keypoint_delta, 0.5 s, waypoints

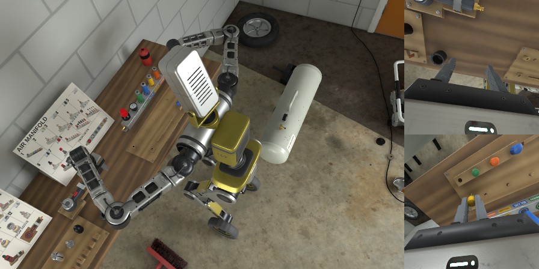R -267 1322 1137, 1 100 0, -68 0 -74, 16. L -606 1277 558, 0 100 0, 46 0 89, 70. Base. Camera 2234, -10 86 50, 99 12 0

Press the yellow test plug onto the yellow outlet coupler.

R382453508482501492518501507 L500500500 B500500500
